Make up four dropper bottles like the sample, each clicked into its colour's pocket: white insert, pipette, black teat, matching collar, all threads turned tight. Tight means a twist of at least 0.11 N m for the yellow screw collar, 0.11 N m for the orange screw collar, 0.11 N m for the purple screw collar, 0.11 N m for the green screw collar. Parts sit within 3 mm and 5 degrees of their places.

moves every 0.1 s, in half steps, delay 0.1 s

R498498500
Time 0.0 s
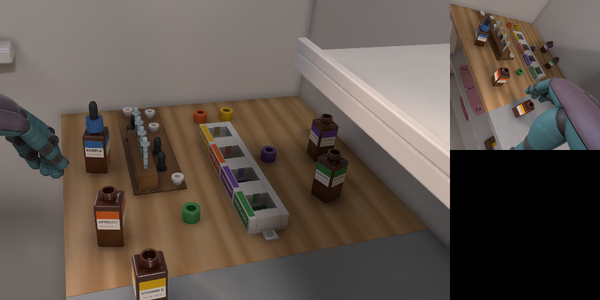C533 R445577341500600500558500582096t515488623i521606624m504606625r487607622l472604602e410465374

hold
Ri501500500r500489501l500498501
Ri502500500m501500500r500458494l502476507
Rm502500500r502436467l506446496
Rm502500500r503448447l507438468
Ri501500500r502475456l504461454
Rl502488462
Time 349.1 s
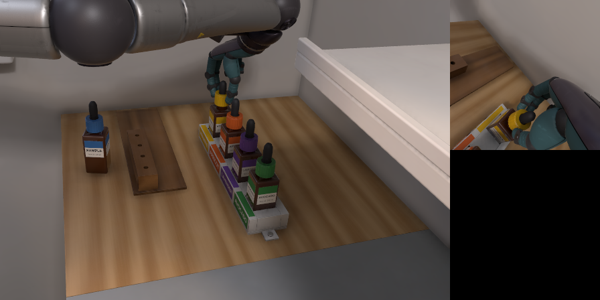C533 R505607466499600500442500582025t515525624i524566626m506566625r490540564l479539558e462548384

R496498499500612498500r500500497
R496496501500632498500l500500498e481398402
R494498501502634500500r500500497l500500498e468336460
R494500501502626500500
R494502499504618501500r500501497l500501498
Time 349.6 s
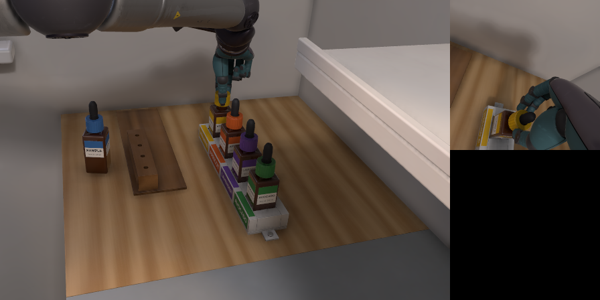C533 R505607466500600498514502599025t513525625i524565625m506565625r490540560l479540554e460534367

R496502499502608498500
R496500497502598498500t505515496l500501498
R496498497500590498500t506515496r500501498l500501498
R498498498500590498500e383414700
R498498500500594498500
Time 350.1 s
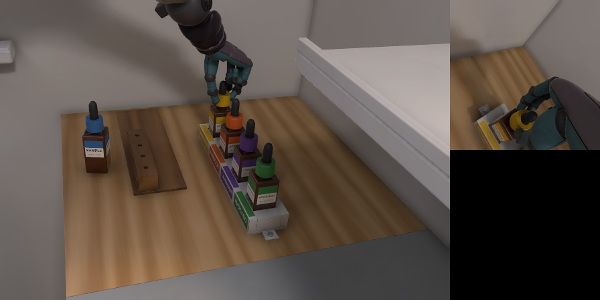C533 R505608466499600500575501566024t512527624i524565625m506567625r490541557l478542551e445499392

R498496500500598498500t506513497i498491498m500492498r499502499
R498496502498608498500
R498496502498622498500
R497498504498636498500
R497498504498644498500t501514496m500494498
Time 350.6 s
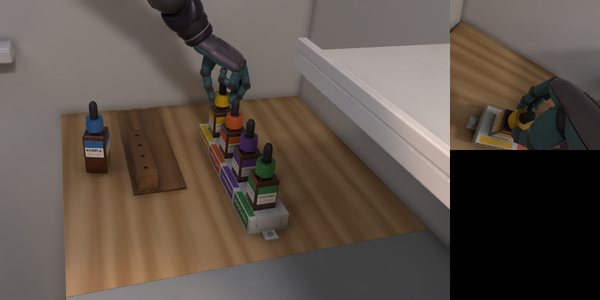C533 R505608465499600501600501498024t517526624i524566626m506565625r490543556l478542551e424494426

R497498504498648500500
R495498503498648500500
R495498503498646502500
R493498503498640502500
R493498503498626502500t502512498i500496499m500497499
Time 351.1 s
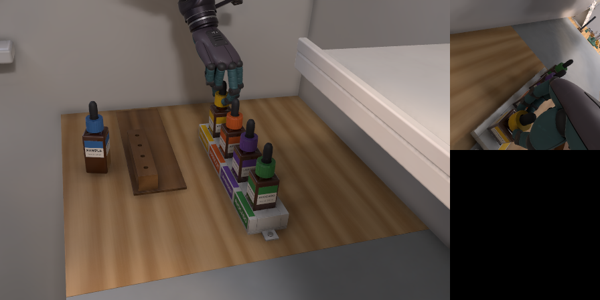C533 R505608465501600501552500414025t514525624i523564626m505565625r490543556l478542551e423511442

R493498503500586502500t501503500i500499500m500499500
R493498503500544502500t501498500i500501500m500501500
Rt502496500i499503500m500503500
R494498501500490502500t502494500i499506500m500505500
R496500501500454502500i500509499m500507499r500499502l500500503e475450502
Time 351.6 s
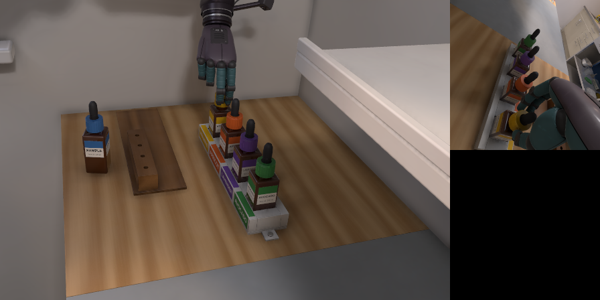C533 R505607466501600500508500400030t514522624i523567626m505568625r490543556l478542551e432528443

R496500499500416502500t500499500m501505500r500498506l501498505
R496498499500384502500t500501500i501503500r500498504l500499503
R496498499500364500500r500498506l501498505
R496498499500354500500r500499505
R494498499500350500500i500499500l501499504e470396445
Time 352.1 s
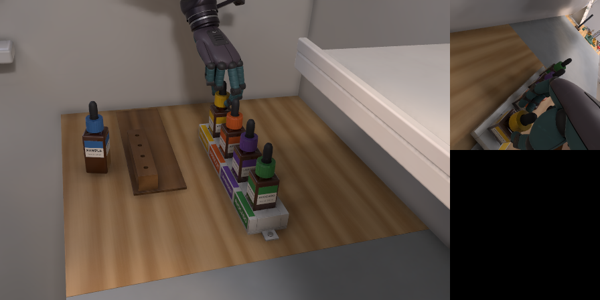C533 R505608466500600500566500425039t515520624i524574626m506574625r490540562l478540556e424512442

R494498501500350500500
R494500501500350500500r500500502
R494500501502362500500r500500501
R494500499502374500500
R496498497502388498500
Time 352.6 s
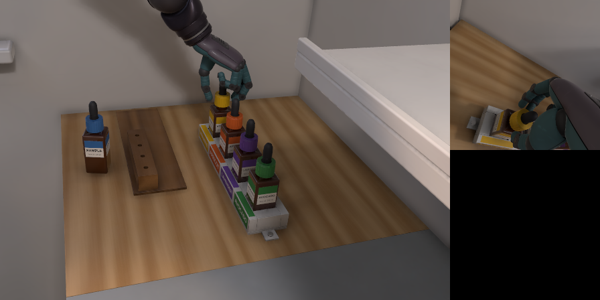C533 R505608466499600499599501515038t515520624i524573626m506574625r490540566l479539559e423495428

R500496498502396498500e619518312
R502496498502402498500e623552297
R504494501504404499500
R504490501504402499500
R506486499504396499500
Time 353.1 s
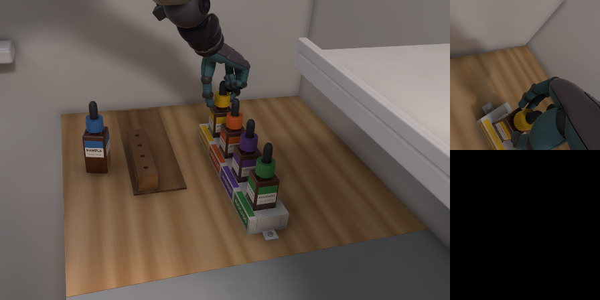C533 R503609466499600498565502576038t515520624i524573626m506574625r490540566l479539559e445499394

R509484495504388501500
R509488493504378501500
R507492493504368503500
R501496494504360503500
R497498495504362503500t500505500i500494500m500495500
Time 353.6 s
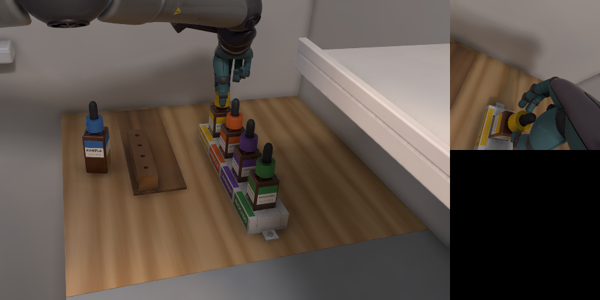C533 R505607466501600498490502600038t515520624i524573626m506574625r490540566l479539559e460532369

R494500497504398503500
Rt500505500i500494500m500495500
Rt500501500i500494500m500495500
Rt500499500i500494500m500495500
Rt500499500i500499500m500495500
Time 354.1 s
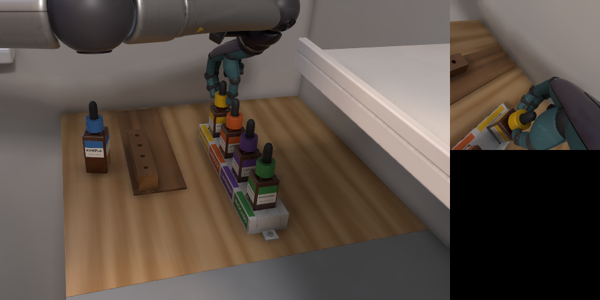C533 R505608466500600501440500580028t515524625i524566626m506567626r490540566l479539559e462544384

Rt501505499i499498499m500499499
Rt501512497i499496498m500498498r500500498l500500498
Rt501515497i499494498m500496498r500500497
Rt501511498m500496499l501500497
R498498500500508500500m500496499r500500497
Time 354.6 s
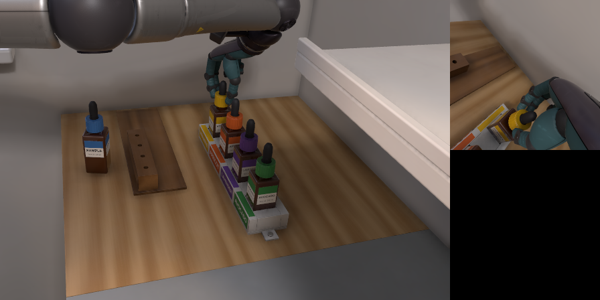C533 R505608466500600500440500580025t515526624i524565625m506566625r490540564l478539558e462545385

R498498500500546500500r500500497l501501497
R498498500500590500500e495458402
R496498499500624500500t501511497r500500497l500500498
R496498499502636500500t500512497i499493498m499495498l500500498
R496498499502632498500r500501497
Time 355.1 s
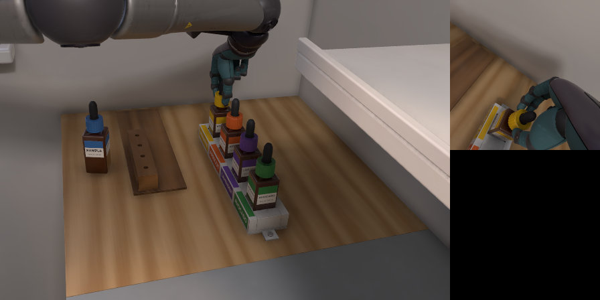C533 R505608466500600499483501599025t515526624i524565625m507566625r490540560l479540554e461539373

R494500501502622498500t501514497m500494498l500501498
R494500499502614498500i499493498r500501498
R496500499502604498500r500501499
R496500497502596498500t504514497r500501499l500501499e401362679
R496498497502592498500
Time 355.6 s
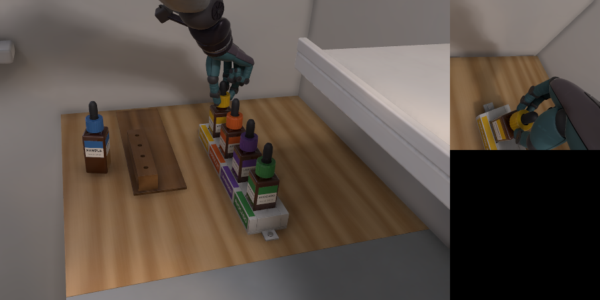C533 R505608466500600499560501580024t512526624i524564625m506566625r490541557l478541552e451507381

R496498497502590500500e384432696
R498498500500592500500t505513497r499501499
R498498500500592498500e390492669
R498496502498604498500
R498496502498620498500
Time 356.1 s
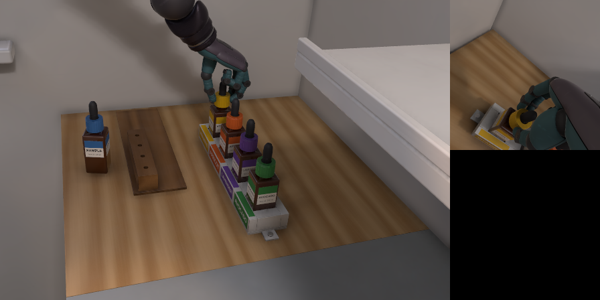C533 R505608465499600501596501529024t515527624i524566625m507567625r490542556l478542551e430493417

R497498504498636498500
R497498504498644498500
R497498504498648498500
R497498504498650500500e529612557
R495498503498646502500
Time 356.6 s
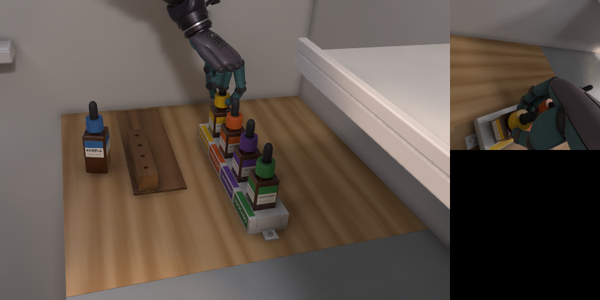C533 R505608465501600501580500440024t515526624i524565625m507565625r489542556l478542551e419503440

R496498501500640502500
R496498501500618502500t502509498i499496499m500496499
R496498501500576502500t501501500i500499500m500499500
R496498501500536502500t501498500i500502500m500501500
R496498501500510502500t501496500i500504500m500503500
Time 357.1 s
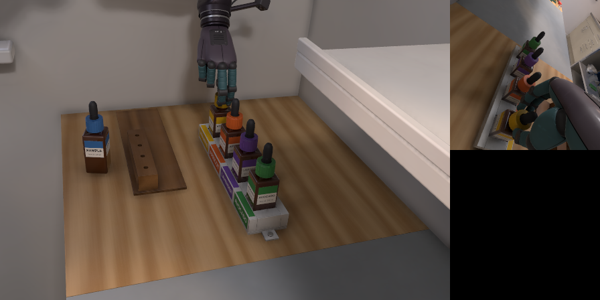C533 R505608466501600500512500401026t514525624i524566626m507567626r489542556l478542551e430526444

R496498501500484502500t501494500i500507500m500507500r500499501l500499501
R496500499500446502500t500496500i500507500m500507499r501497503l500500503
R498500500500408500500i500504500m500504499r500498506l500499504
R496498497500378500500r500499505l501497504
R496498497500362500500l501498504e441378474
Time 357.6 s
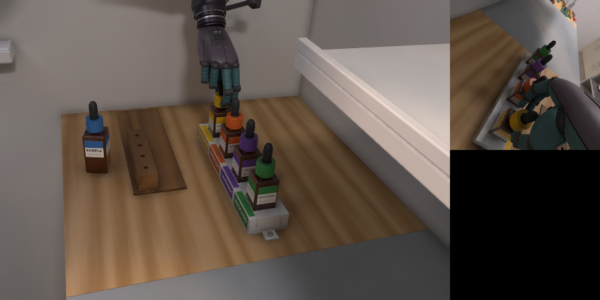C533 R505608466500600500539500408039t515520624i524574625m507574625r490540560l478541554e427521445

R496498497500354500500r500500502l501499504
R494500499500350500500r500500502
R494500501500350500500r500500502
R494500501500352500500r500500502l500500501
R494500501500364500500r500500502
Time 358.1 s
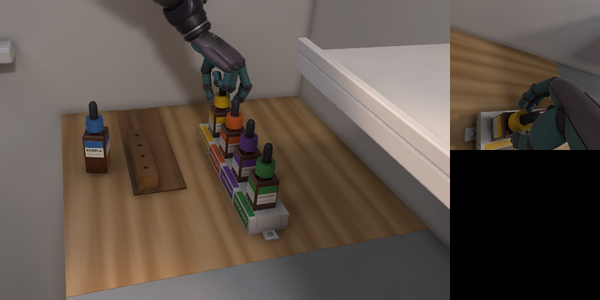C533 R505608466500600500598500482039t515520624i524574625m507574625r490540564l479539559e419499437

R496500499502380500500
R496498499502392500500
R500496500504398499500e624524305
R502492500504402499500
R504490501504404499500e615592296
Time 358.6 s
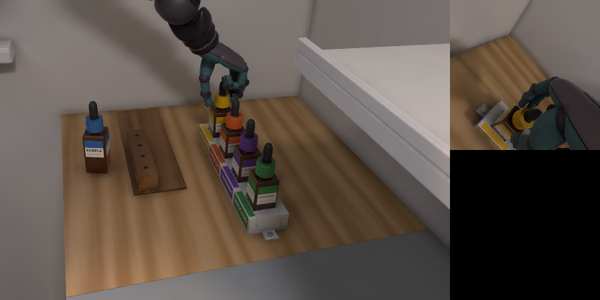C533 R504610466499600498581502559039t515520624i524574625m507574625r490540566l478539559e436494408

R504488501504402499500
R506486499504396499500
R507488497506386501500
R507488495506374501500
R505492493504362503500
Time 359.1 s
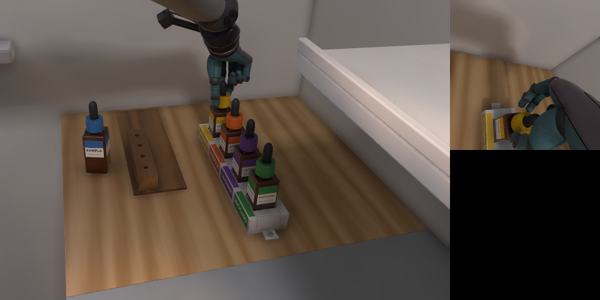C533 R504609467500600498523502597039t515520624i524574625m507574625r490540566l478539559e456518373

R503496494504356503500
R496498497504366503500t500505500i499495500m500496500
R494500497504406503500
Rt500505500i500495500m500496501
Rt500504500i500495500m500496500
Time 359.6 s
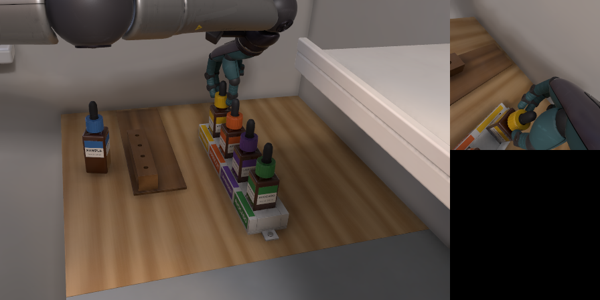C533 R505608466500600500442500581031t515523624i523569625m507570625r490540566l478539559e462542383

Rt500499500i500495500m500495500
Ri500495500m500495500
Rt500502500i500499500m499500500
R498498500500502500500t501508499i499497499m500498499r500501499l501500499
Rt501514497i499495498m500496498r500500497l501500497
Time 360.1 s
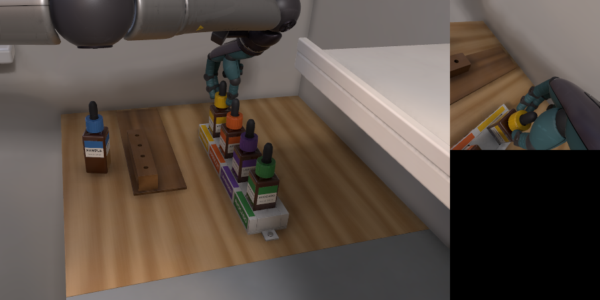C533 R505608466500600500438500579027t515524625i524565626m506567625r490540566l478539559e462544386

Ri499494498
R498498500500502500500t501511497i499493498r500500497
R498498500500532500500t501510498r500500497l501501497
R498498500498578500500e498464413
R498496500500616500500r500500497
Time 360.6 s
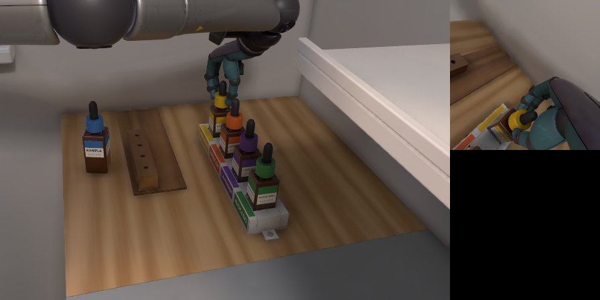C533 R505608466500600500445500584025t515526624i524565625m507566625r490540561l479540555e462543385

R496498499500638498500r500501497l500500498
R496498499502640498500t500512497l500500498
R494500499502632498500t501513497i499492498m499495498r500501498l500500498
R494500499504622499500t501515496m499494498r500501498l500501498
R496500499504610499500t503515496
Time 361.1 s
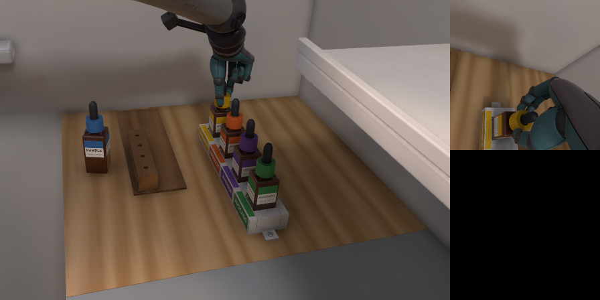C533 R505608466500600498531502595024t513526624i524564625m506566625r490541558l479540552e457522371

R496500497502602498500r500501499e398360682
R498498498502596500500r499501499l500501499
R498498498500594500500i499492498e379432703
R498496500500596498500e378464695
R498496500498600498500
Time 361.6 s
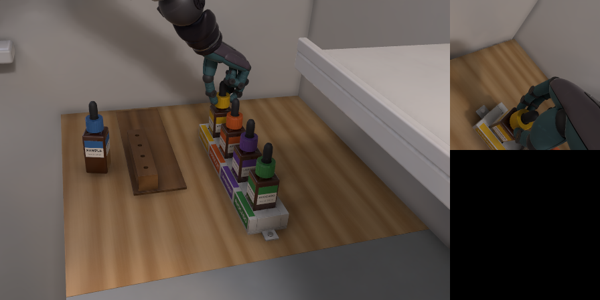C533 R505609466499600500585501553024t514527624i524565625m506566625r490542556l478542551e439495403

R498496500498614498500
R498496500498628498500
R498496502498640498500
R498498502496646497500
R498498502498648498500
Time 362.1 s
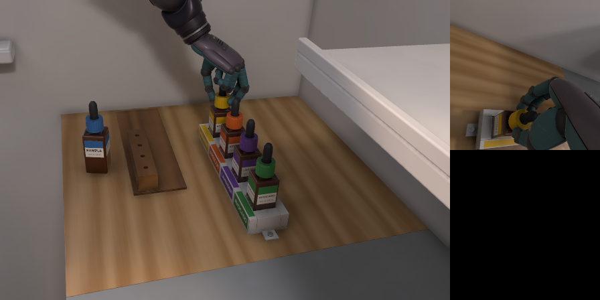C533 R505608466499600501596501473024t515526624i524565626m506566625r490542556l478542551e420497434

R496498501498648500500
R496498501500646500500
R496498501500640502500t502513497i498493498m500495499r500501500
R496498501500606502500t501506499i499497499m500498499
Rt501499500i500501500m500500499r500499500
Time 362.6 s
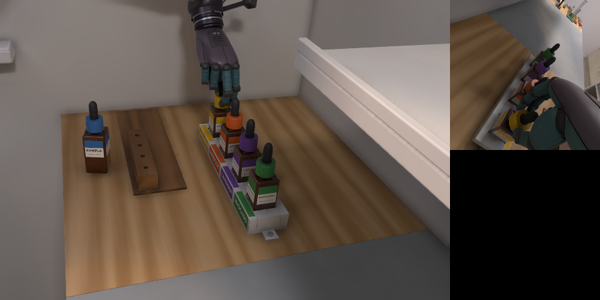C533 R505608466501600500529500404024t514526624i524565626m506566625r490542556l478542551e425519445

Rt501497500i501502500m500502500r500499500
R496498499500502502500t501495500i500504500m500504500
R496498499500468502500t501494500i500508500m500506500r500499502l500500502
R498500500500426500500t500497500i499508499r500499506l500499503e457420501
R498498498500390500500i499504500r500499505l501498506
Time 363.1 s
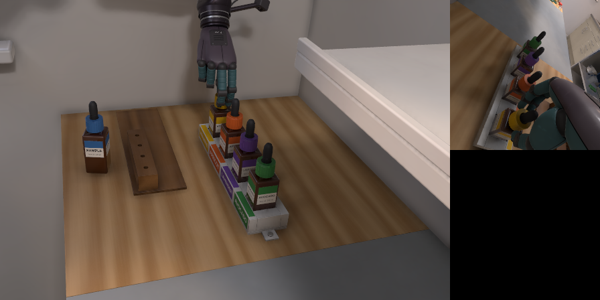C533 R505608466500600500520500402036t515520624i524572626m506571625r490541557l478542551e429527445

R496498497500368500500l500499503
R496498499500356500500i500499500r500500502
R496498499500352500500r500500502l500500502
R496500499500350500500
R494500499500350500500r500500502
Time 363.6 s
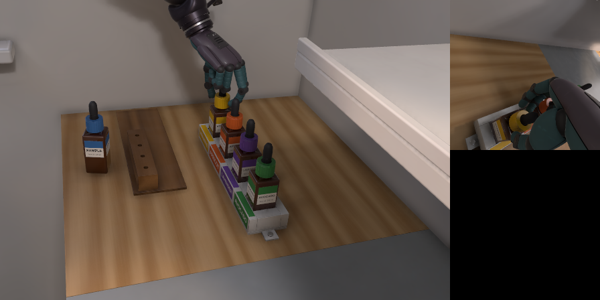C533 R505608466500600500589500455038t515520624i524574625m506573625r490540563l478540556e419505441

R494500499500358500500r500500502l500500502
R494500499502374500500r500500502
R496498497502388500500r500500502l501500501
R498498498504398499500e621510313
R502494498504402499500l501499501e626540295
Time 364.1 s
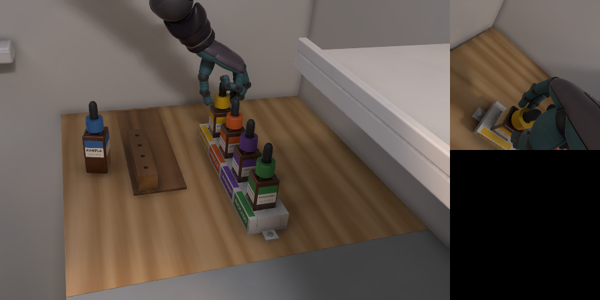C533 R504610466499600498591502542038t515520624i524574625m506573625r490540566l478540559e429493420

R502492500504404499500e620576292
R504488501504404499500e614614295
R506488499504396499500e601654311
R507486497504390499500e583678347
R509486495506378501500e566688405
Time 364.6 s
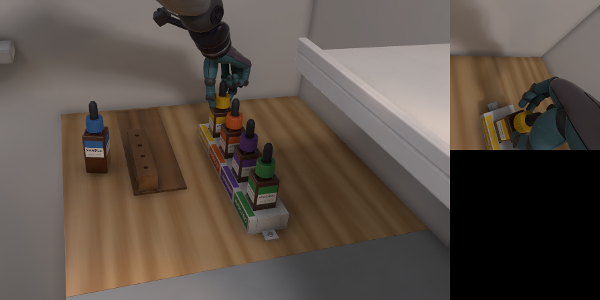C533 R504610467500600498544502590038t515520624i524574625m506573625r490540566l479539560e452508382

R507490493506366501500e549676473
R505494493504358503500e535652546
R499498496504354503500t500502500i500498500m501498500
R494500497504384503500t500504500i500496500m501496500
Rt500504500i500496500m500496500
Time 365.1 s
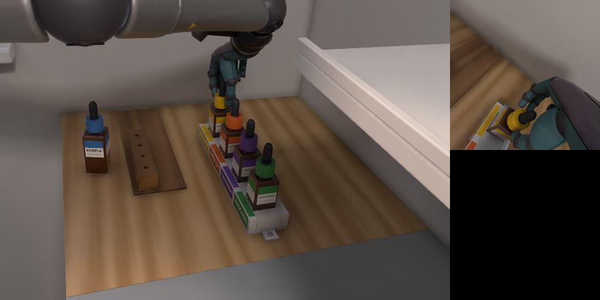C533 R505608466501600499455501589036t515521624i524573625m506572625r490540566l479539560e462540377

R494498497t500504500i500496500m500496500
Rt500499500i500496500m500496500
Ri500496500m500496500
Ri500496500m500496500
Ri500496500m500495500
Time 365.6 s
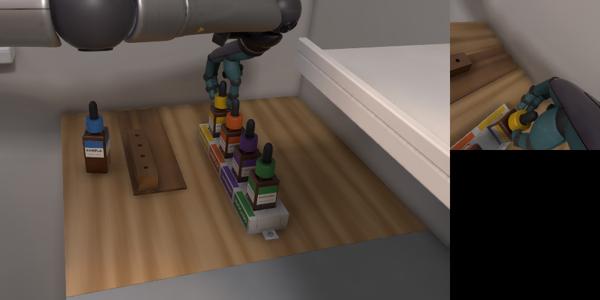C533 R505608466500600501437499578029t515523624i524566625m506566625r490540566l479539560e462545386

Ri500498500m500501500
R498498498498514500500t501505499m500499499
R500498498498552500500t501511498i499496499m500496498r500500497l500500498
R498498498498594500500l501500497
R498498498500628498500t500507499m500497499r500500497
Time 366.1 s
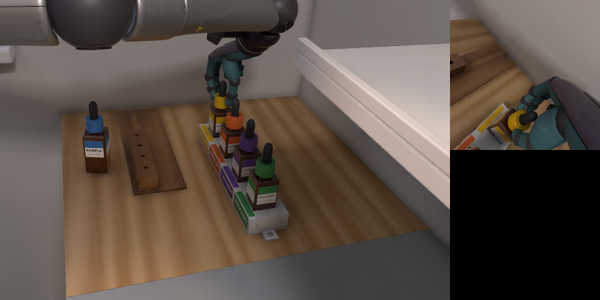C533 R505608466500600499449501586025t515524624i524565625m507565625r490540565l479539559e462543384

R496498497502640498500t500508499m499496499r500500497l501501497e473380417
R494500499502638498500t500509498i499494498r500500497
R494502499504630499500t501511498m500495498l500500498
R494502499502618498500t501512497i499493498m500494498r500500497l500500498
R494500497502608498500t503512497i499494498l500500498
